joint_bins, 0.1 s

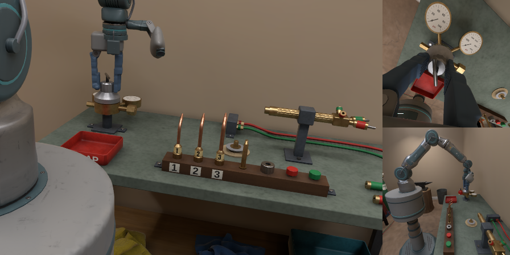R joints 17 43 89 0 47 169, 618 -176 127, 0 0 -100, -9 -100 0, 37. Torso joints 247. Camera -398 -164 404, 91 -22 -36, -20 -98 9

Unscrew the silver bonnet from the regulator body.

128 129 126 129 129 106 0 128
